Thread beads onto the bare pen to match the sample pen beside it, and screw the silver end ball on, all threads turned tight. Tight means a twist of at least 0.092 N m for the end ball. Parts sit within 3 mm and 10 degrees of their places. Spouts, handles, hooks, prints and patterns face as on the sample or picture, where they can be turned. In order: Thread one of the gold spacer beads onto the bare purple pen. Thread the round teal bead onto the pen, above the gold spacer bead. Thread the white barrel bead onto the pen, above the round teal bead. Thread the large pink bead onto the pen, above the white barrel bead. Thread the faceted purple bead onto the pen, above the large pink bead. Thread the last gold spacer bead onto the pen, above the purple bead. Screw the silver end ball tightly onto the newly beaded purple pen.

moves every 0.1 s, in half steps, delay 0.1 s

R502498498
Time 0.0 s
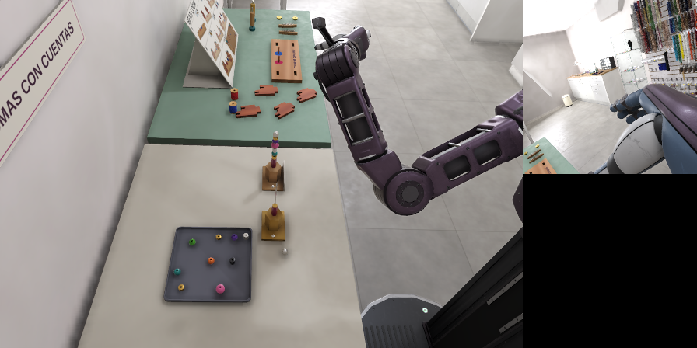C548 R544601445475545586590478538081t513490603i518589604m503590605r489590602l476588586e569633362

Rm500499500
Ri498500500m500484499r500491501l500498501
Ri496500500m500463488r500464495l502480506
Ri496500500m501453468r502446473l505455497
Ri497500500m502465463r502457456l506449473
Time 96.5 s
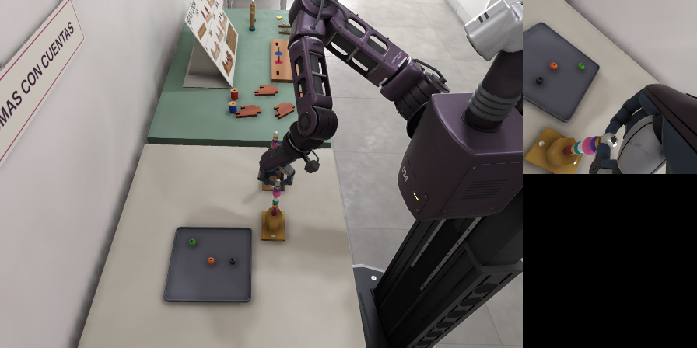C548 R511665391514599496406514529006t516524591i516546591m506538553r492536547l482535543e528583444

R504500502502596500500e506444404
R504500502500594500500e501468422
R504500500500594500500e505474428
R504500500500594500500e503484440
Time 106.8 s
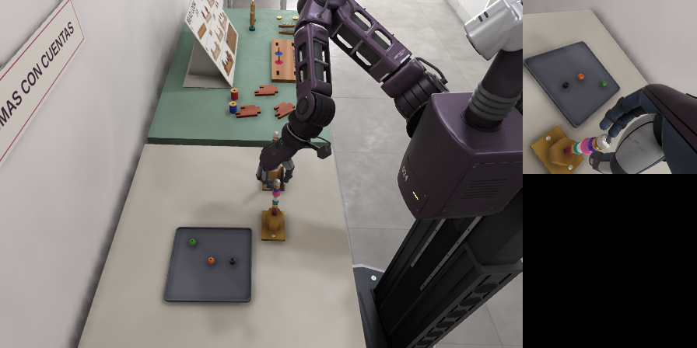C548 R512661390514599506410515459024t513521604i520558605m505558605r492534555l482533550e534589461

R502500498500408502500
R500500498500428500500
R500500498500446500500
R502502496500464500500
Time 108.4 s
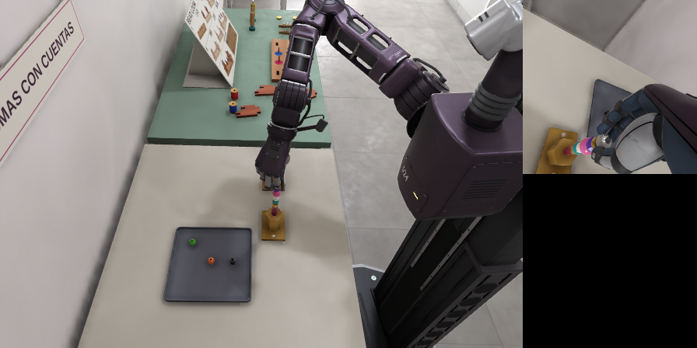C548 R511662390506599513458514411011t513526604i520550606m505550605r492534555l482533550e536595467

R502500498500522500500t500506499i499497499m500498499
R500500500500530500500t501513496i499495498m500496497r500500498l500500498
R502500500502540500500t501514496i499495498l501500498e500484492
R502498498502550500500t502512496r500500497
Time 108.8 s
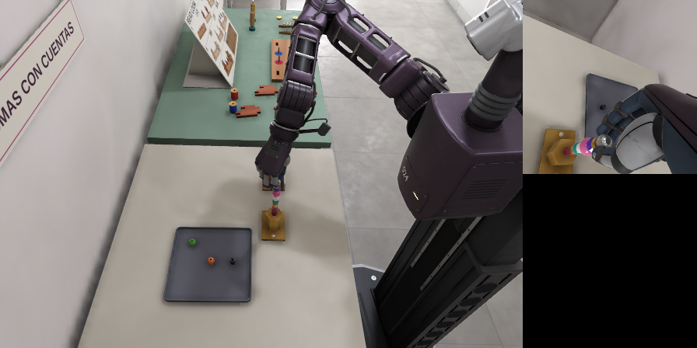C548 R511662390509599511441514421009t513528604i520549605m506550605r492534554l482533548e536594466

R502498498500562500500t502512496i499493497m499493497l501500498
R500498498500574500500t502512496r500500498
R500500498500590500500r500500498l500500498
R502498498500604500500e471476442
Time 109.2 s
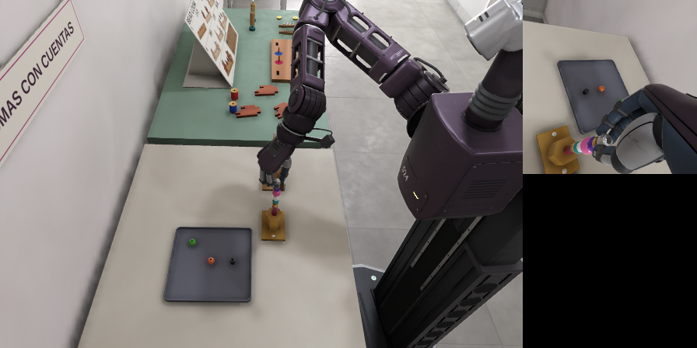C548 R512662390514599506410515459008t513528604i520548605m505549605r492534551l483533546e533591461

R502498498500610500500t501514495i498493498m500492497r500500498l500500498e473456422
R502498498500612500500t501516494i498492497r500500498e484430398
R502498498502612500500t501517494m500491496r500500498l500501498e496420386
R502498500502612500500i498491497r500501498e506426384
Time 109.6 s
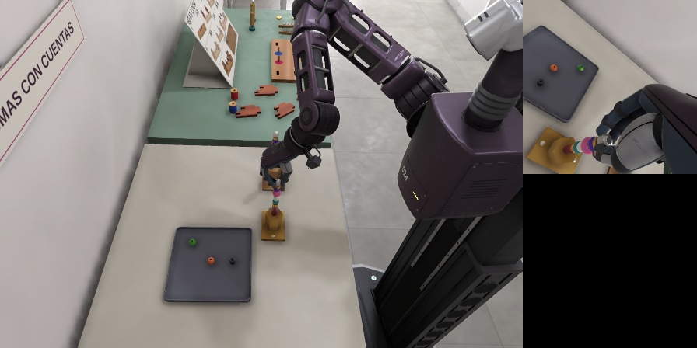C548 R512662390514599495407515532008t513529604i520548605m505549605r492533549l482533544e530579442

R502498500500612500500e508448398
R502498500500612502500e507464410
R502498500500612500500e501484430
R502498498500612500500r499501499l500501499
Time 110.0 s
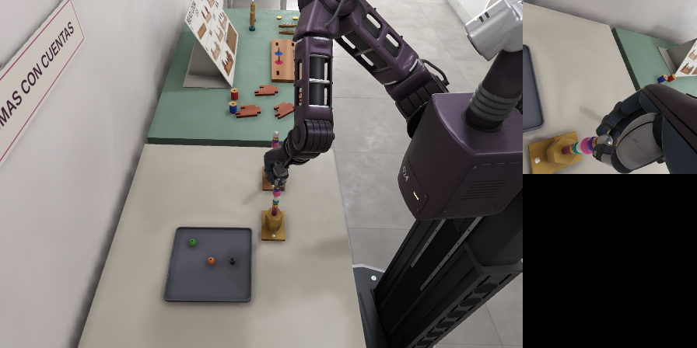C548 R511662390506599487456515589008t513529604i520548605m505549605r492534548l482534544e531571424

R504500498500610500500
R504500498500610500500
R504500498500610500500
R504500498500610498500
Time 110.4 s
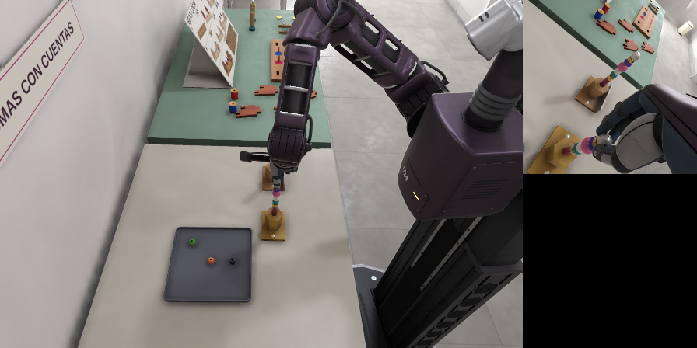C548 R511662390495599486530515594008t513529604i520548605m505549605r491535547l482535543e528574421

R504498498500612498500
R504498498500612500500
R504500498500610500500
R504500498500610500500
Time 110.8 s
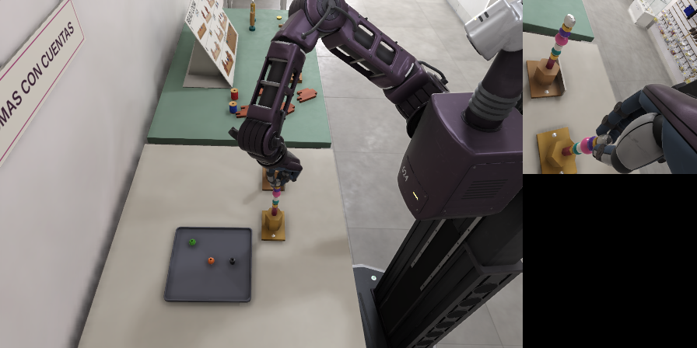C548 R511662390487599493587514546008t513529604i520548605m505549605r491535547l482535543e526577425

R502498498500610500500e499520560
R502498496500610500500e497538586
R502500498500610500500e500550602
R502500498500610500500e508552604
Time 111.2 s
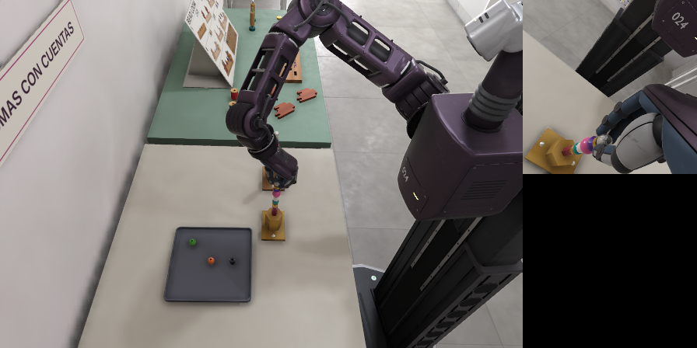C548 R511662390486599504595514473008t513529604i520548605m505549605r491535547l482535543e526584440

R502498498500612500500e516550596
R502498496500612500500e527538588
R502498496500612500500e531526572
R502498498500608500500e535508557
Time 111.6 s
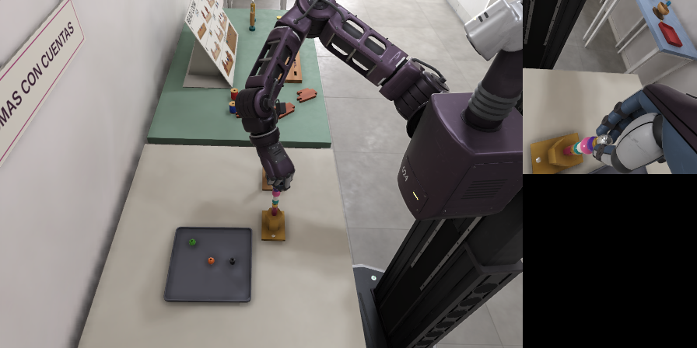C548 R511662390493599513549514414008t513529604i520548605m505549605r491535547l482535543e530591457

R502498498500596500500
R502498496500580500500
R502498496500562500500
R500498498500544500500
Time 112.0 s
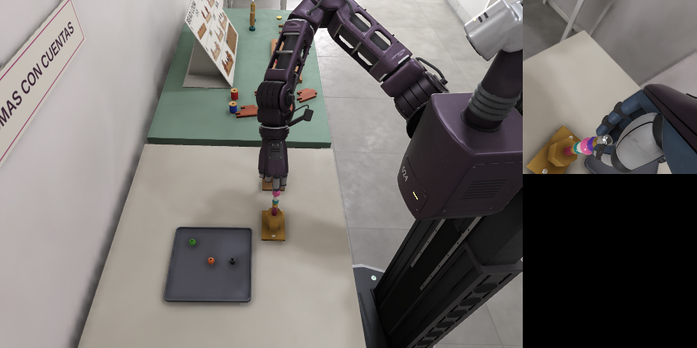C548 R512662390501599514495514401008t513529604i520548605m505549605r491535547l482535543e536585460

R500498498500526500500
hold
hold
hold
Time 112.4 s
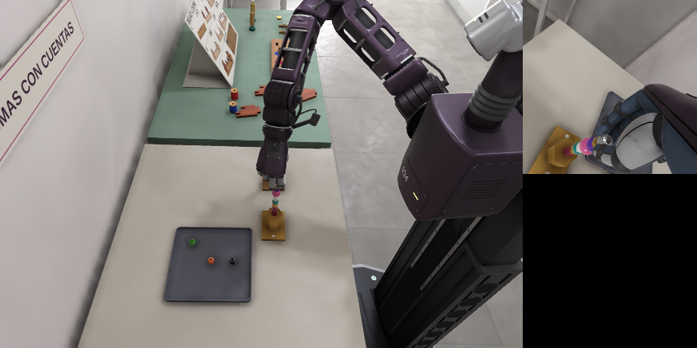C548 R511662390502599514483514402008t513529604i520548605m505549605r491535547l482535543e537582459

Rt500508497i499496498m500496498
Rt500499500i500499500m500499500
Rt500498500i500502500m500502500
Rt500496500i500504500m500504500
R502500500500492500500t500494500i500509500m500508500r500500501l500500501
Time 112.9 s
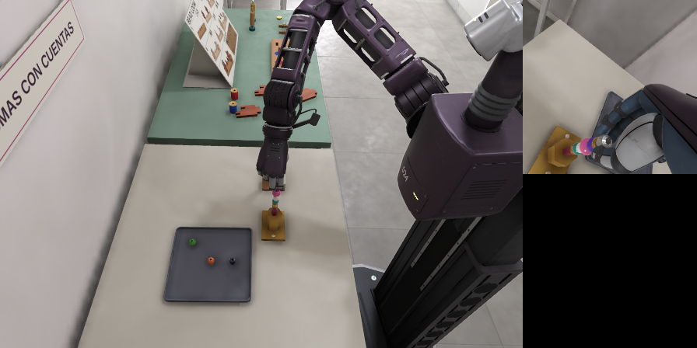C548 R511662390503599514483514402013t513526604i520551605m505551605r491535547l482535543e537582459

R502500498500484500500t500494500i500509500m500508500r500498503l501498502
R502500498500474500500t500497500i500505500m500504500r500499505l500498504
R502500498500464500500i500501500l500499503
R502500498500448500500i500499500r500500502l500500502
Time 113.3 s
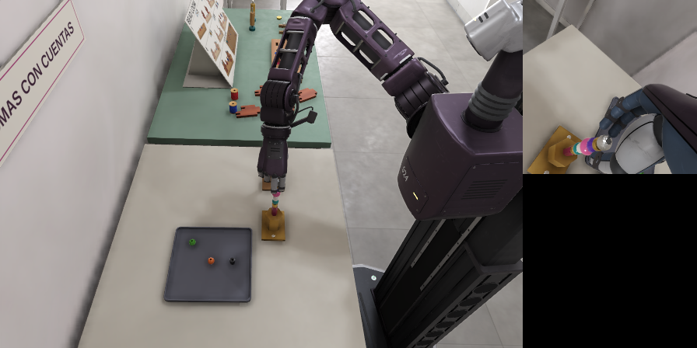C548 R512662390500599514500514401025t513521604i520558605m505558605r491534551l482533546e536587461

R502500498500434500500r500500502l500500503
R502500498502412500500l500500502
R502500498500396500500r500500502
R502500498500386500500r500500502l501500501
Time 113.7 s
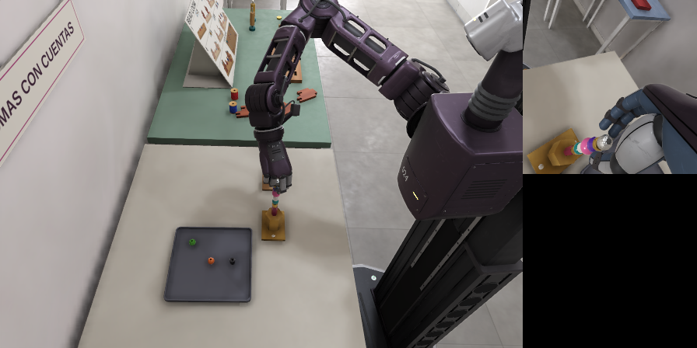C548 R512662390493599512553514417024t513521604i520557605m505557605r491534554l481533549e529596458

R502500500500384502500e463516447
R504500500500386502500e471480432
R504498498500386500500r500500501l500500501e479452418
R502498498500386500500e491434408
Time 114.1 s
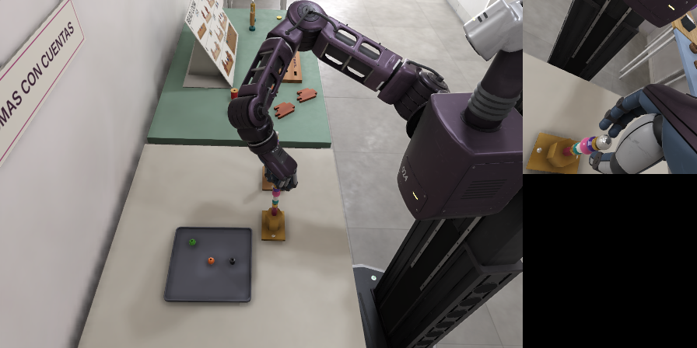C548 R512662390486599503597514479024t513521604i520557605m505557605r491534555l482533550e523594445

R502498498500384500500e502430404
R500500500500384502500e509436412
R502498500500384502500e513450428
R500498500500386502500e519454438
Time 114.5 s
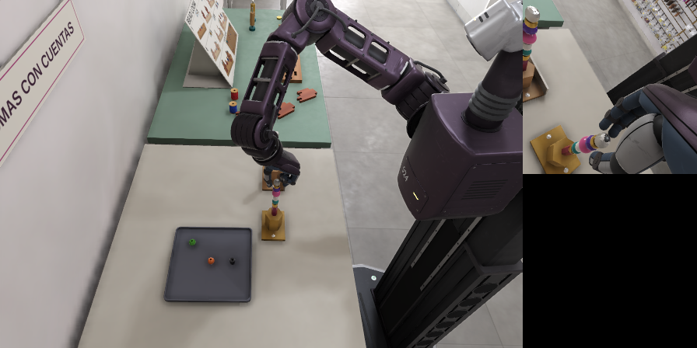C548 R511662390488599492582515555024t513521604i520557605m505557605r491534556l482533550e524581428

R502498500502386500500e521460450
R500500500502384500500
R502500498500384500500e512482494
R500498498500386500500
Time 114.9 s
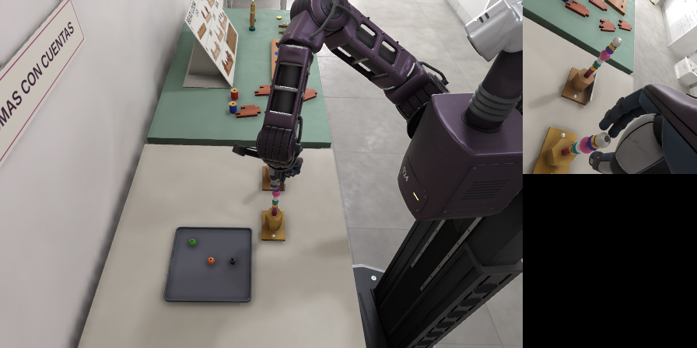C548 R511662390497599486517514597024t513521604i520557605m505557605r491534556l482533550e528575422

R500498498500386500500e522472506
R500500496500386500500e526468510
R502500496500386500500
R502500496500386500500
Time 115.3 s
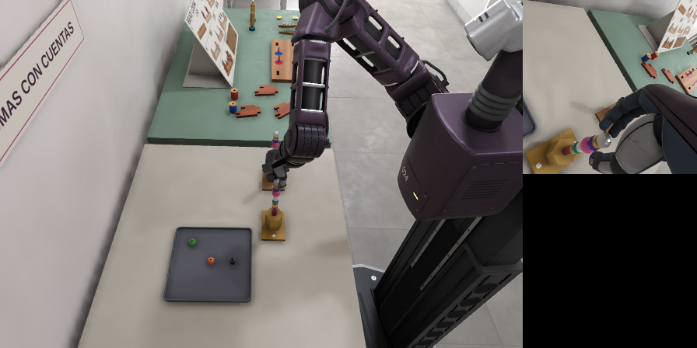C548 R512662390509599488442514580024t513521604i520557605m505557605r491534556l482533550e532570425

R500498498500386500500e505514578
R500498498500386500500e498540602
R502500498500386500500e496564620
R500500496498386500500e502580624
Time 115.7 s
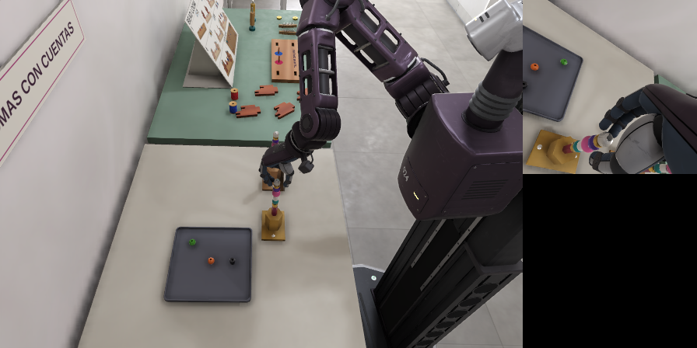C548 R512662390515599498402515515024t513521604i520557605m505557605r491534556l482533550e532577444

R500500498498386500500e514580616
R502500498500386502500
R502500498500388502500e523554570
R502498496500400502500
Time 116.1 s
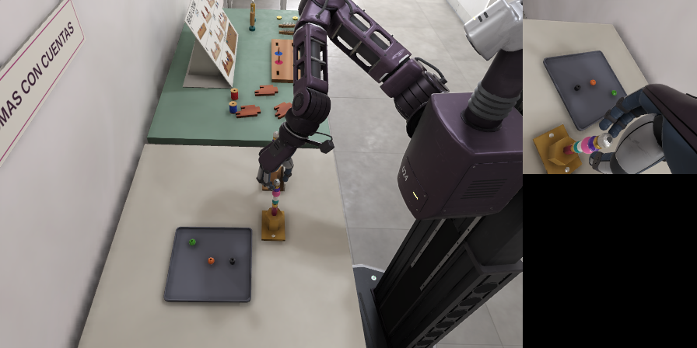C548 R512662390512599509420515442024t513521604i520557605m505557605r491534556l482533550e535590462

R500498496500418500500
R500500498500438500500
R502500498500454500500
R502500498500474502500
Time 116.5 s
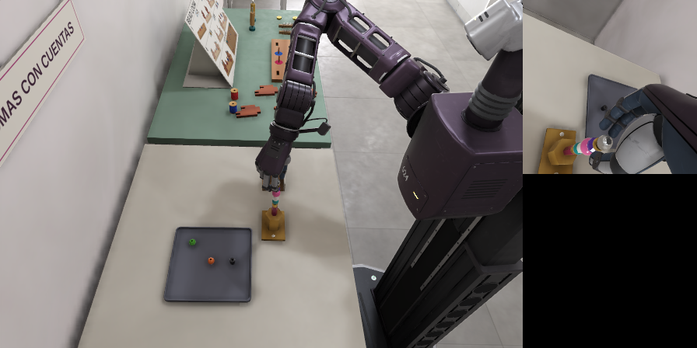C548 R512662390507599512455514412024t513521604i520557605m505557605r491534556l482533550e536594466

hold
R502498498500498500500
hold
hold
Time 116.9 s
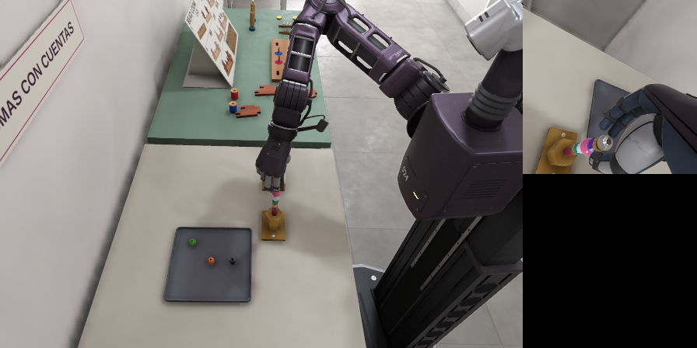C548 R512661390506599513459514410024t513521604i520557605m505557605r491534556l482533550e536595467

R500500498
Rt500504500i500495500m500495500
R498502500
Rt500504500i500494500m500495500
Rt500504500i500494500m500495500
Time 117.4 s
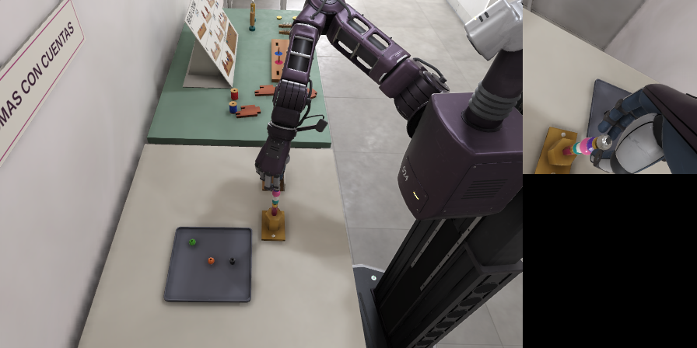C548 R511662390506599513459514410016t513524604i520553606m505553605r491534556l482533550e536595467

Ri500494500m500495500
Rt500503500i500494500m500495500
R502500498502502500500t499500500i500498499m500499500
R502500498502508500500t500507498i499496498m500498498r500500499l500500499
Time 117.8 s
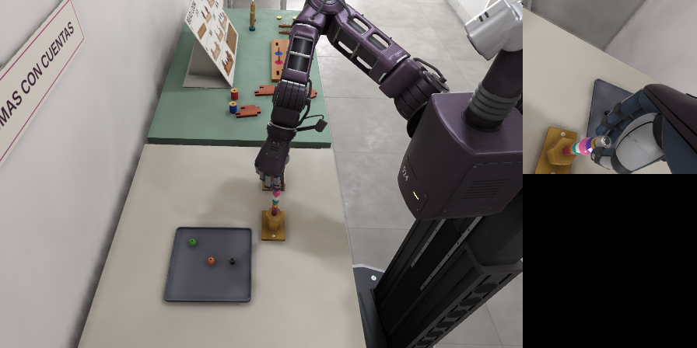C548 R511662390506599513459514410011t513525605i520548606m505549606r491534556l482533550e536595466

R502500498500516500500t501514495i498494497m500495497r500500497l500500498
R502498498500526500500t502519494i498491497m500492496l501500498
R500498498500536502500t502517494l501501498
R502498498500546500500i498490496r500500498l501501498
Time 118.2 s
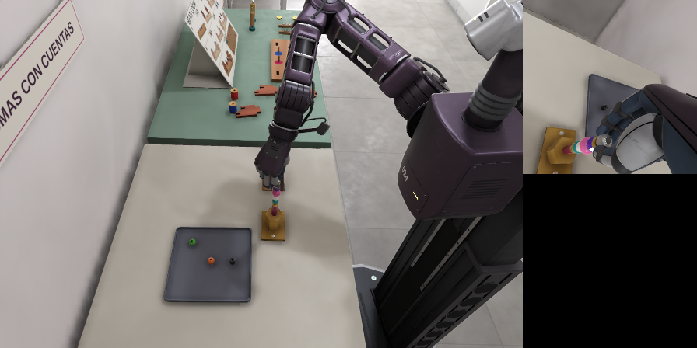C548 R511662390508599512444514418008t512528604i520548606m505549605r492534553l482533548e536594466

R502500498500558500500t502513496i498491497m499493497r500500498
R502500498500568500500t503510497i499493498m499494498r500500498l500500498e490484478
R502500498500580500500r500500498l500500498
R502498498500596500500m500495498r500500498
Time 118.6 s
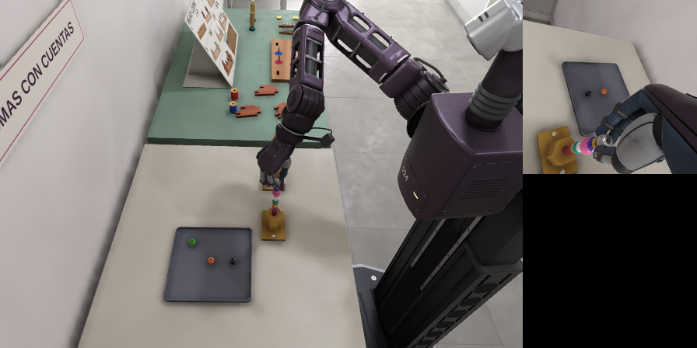C548 R511662390513599507414514451008t512528604i520548606m505548605r492534551l482534546e534591462

R500498498500608500500t503512496i498493497r500501498l500500498e469474434
R500500498500612500500t503514495i498492496m500494497r500501498e475444408
R502500498500612500500t503515494i498491496m500493496l500501498e490422390
R502498498502612500500t503516494r500501499e498426388
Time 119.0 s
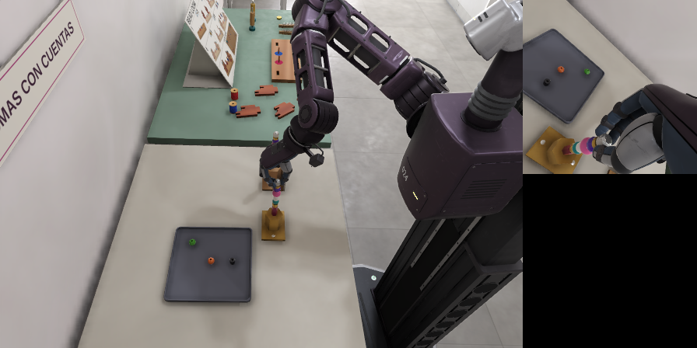C548 R511662390514599496404515523007t513528604i521547605m505548605r492534548l482534543e529581445

R502498500502612500500r500501499e506442394
R502498500500612500500e512452400
R502498500500596500500e509466422
R502498498500568500500
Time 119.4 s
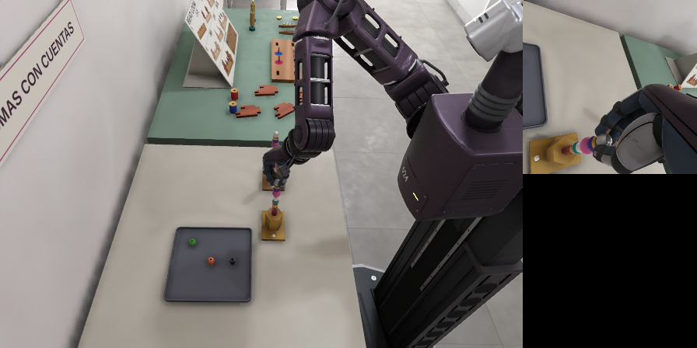C548 R511662390508599488445515582007t513528604i521547605m505548604r492535547l482535543e531571426

R502498498500548500500
R504500500500538500500
R502498500500536500500
R502498498500536500500
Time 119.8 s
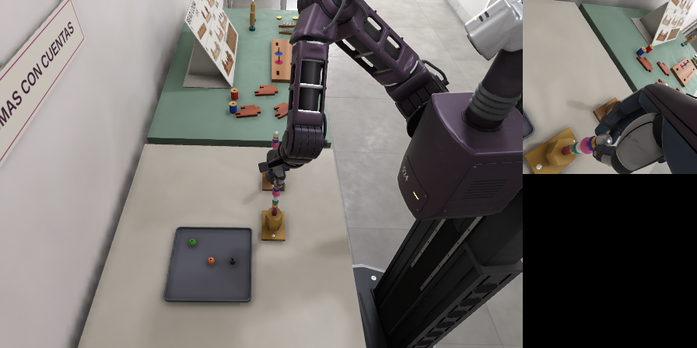C548 R511662390504599486472515595007t513528604i521547605m505548604r492535547l482535543e530572423

R502498498500552500500
R502500498500578500500t504516494i497490496m500493497r500501499e494508484
R504500498500600500500
R504498498502608500500
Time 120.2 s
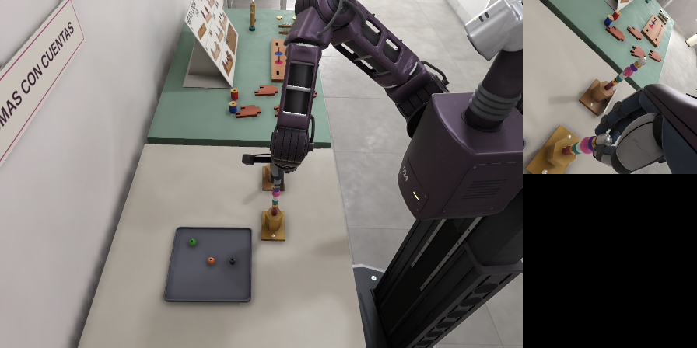C548 R511662390497599486521515597007t513528604i521547605m506548605r492536547l482535543e529574420

R504498498500610500500
R502498498500610500500
R502500498500610500500
R502500498500610500500
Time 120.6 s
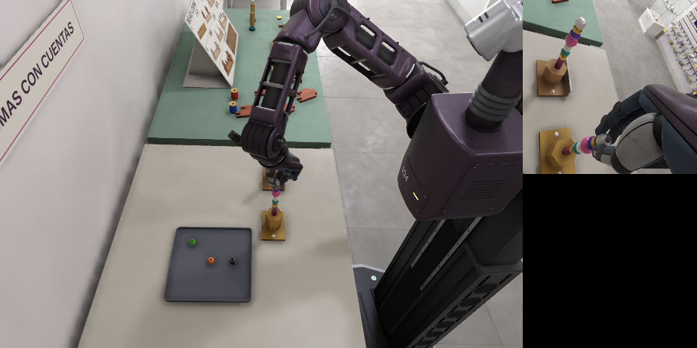C548 R511662390488599492582514555007t513528604i521548605m506548605r492536547l482535543e527577423

R502498498500610500500e497514552
R502498498500610500500e495532580
R502498498500610500500e496546600
R502498498500610500500e504552604
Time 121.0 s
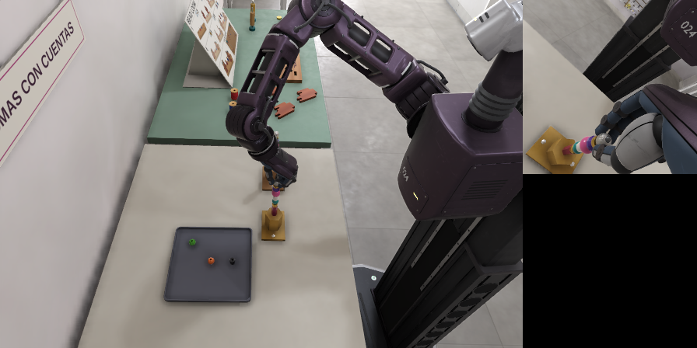C548 R511662390486599503597514482007t513528604i521548605m506548605r492536547l482535543e526582437

R502500498500610500500e512552600
R502500496500610500500e521550594
R502498498500610500500e529532580
R502498498500612500500e535516567
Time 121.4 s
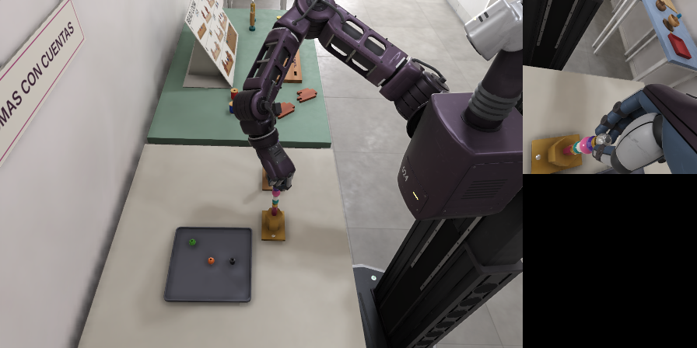C548 R511662390492599512558514420007t513528604i521548605m506548605r492536547l482535543e529591455

R502498496500604500500e533502551
R502498496500588500500e528490530
R502498496500570500500
R502498498500554500500
